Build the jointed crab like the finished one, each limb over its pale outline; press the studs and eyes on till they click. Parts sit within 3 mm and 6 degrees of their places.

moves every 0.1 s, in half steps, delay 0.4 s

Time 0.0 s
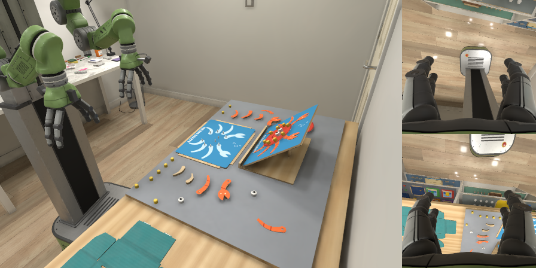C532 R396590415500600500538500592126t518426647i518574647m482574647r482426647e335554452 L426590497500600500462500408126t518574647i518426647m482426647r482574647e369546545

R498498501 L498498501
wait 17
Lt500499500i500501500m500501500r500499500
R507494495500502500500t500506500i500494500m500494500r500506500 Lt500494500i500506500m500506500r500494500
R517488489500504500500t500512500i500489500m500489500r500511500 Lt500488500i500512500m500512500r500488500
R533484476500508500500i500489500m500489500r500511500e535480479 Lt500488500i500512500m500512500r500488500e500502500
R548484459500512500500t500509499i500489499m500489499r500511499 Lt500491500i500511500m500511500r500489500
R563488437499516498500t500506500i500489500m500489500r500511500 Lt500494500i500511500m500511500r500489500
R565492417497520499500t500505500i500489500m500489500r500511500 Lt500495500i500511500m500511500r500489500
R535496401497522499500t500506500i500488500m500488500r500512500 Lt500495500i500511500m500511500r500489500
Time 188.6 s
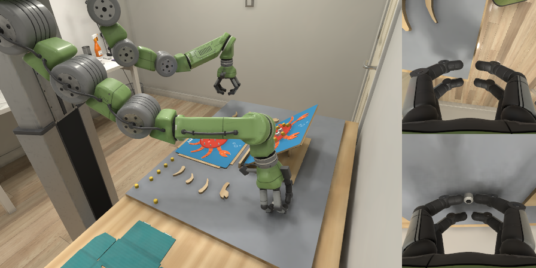C532 R547638374529594482552500585016t518483630i518515631m482510631r482491631e453571397 L526624550501600500407501537019t518517631i518483631m482483630r482517630e454573523

Rt500503500i500498500m500497499r500503499
Rt500506500i500495500
Rt500502500i500498499m500497499r500503499
Rt500503498i500494497m500494496r500506496
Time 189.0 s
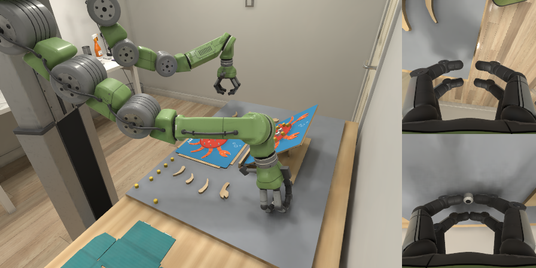C532 R547638374529594482552500585015t518484630i518515630m482507631r482494631e453571397 L526624550501600500407501537019t518517631i518483631m482483630r482517630e454573523

Rt500505496i500491494m500491494r500509494
R497498499i500492495
R497490499t500506497i500491495m500491495r500510495
R496482502i500491496
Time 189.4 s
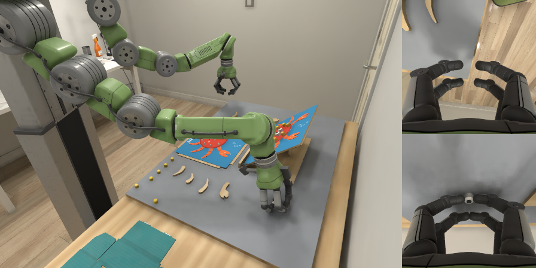C532 R547638374529594482552500585012t518486631i518514630m482506630r482494631e453571397 L525624550501600500407501537019t518517631i518483631m482483630r482517630e454573523

R490472506500498500500
R482466514500496500500r500509495
R465470532500492500500
R453476548500488500500
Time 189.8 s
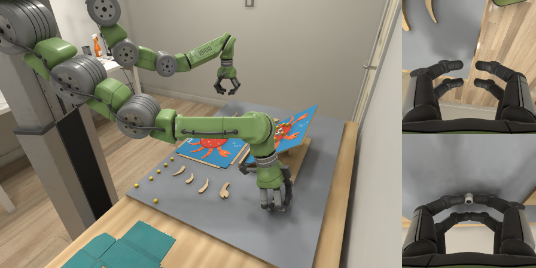C532 R547636374529594482552500585011t518487630i518514630m482506630r482495631e452572397 L526624550501600500407501537019t518517631i518483631m482483630r482517630e454573523

R437486569500484500500
R429494585500480500500
R427500597500478500500
R431502602501478502500
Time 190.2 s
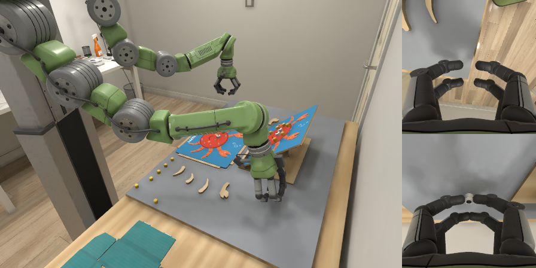C532 R541631381531594484547500588011t518487630i518514630m482506630r482495631e445578400 L526624550501600500407501537019t518517631i518483631m482483630r482517630e454573523

R437502604501478502500
R444502605501476502500
R450500609500476500500
R456500613500478500500
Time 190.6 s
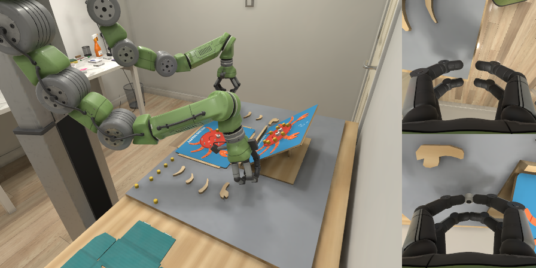C532 R526630400533594489533500594011t518487630i518514630m482506630r482495631e430587407 L525624550501600500407501537019t518517631i518483631m482483630r482517630e454573523

R463500615503478501500
R467500615503478501500
R474500616502478499500
R480500614500478500500
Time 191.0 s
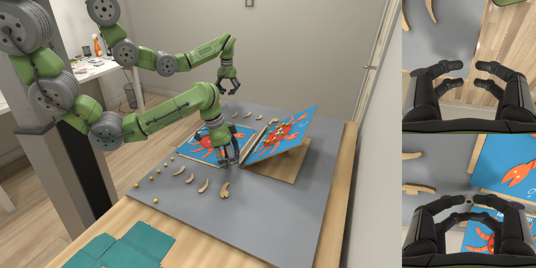C532 R516630424535594494517501599011t518487630i518514630m482506630r482495631e421591413 L525624550501600500407501537019t518517631i518483631m482483630r482517630e454573523

R488500598501480502500
R493502577503484501500
R495504552502490499500
R497506529502494499500
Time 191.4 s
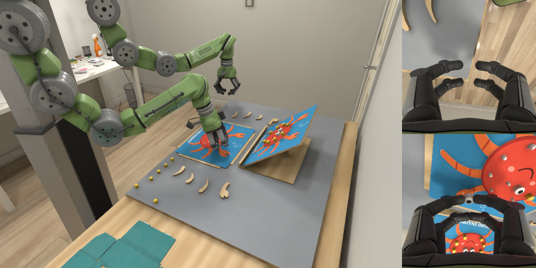C532 R510630449535594499501501600011t518487630i518514630m482506630r482495631e420590420 L525624550501600500407501537019t518517631i518483631m482483630r482517630e454573523

R496504512
R498504501
hold
R499502498
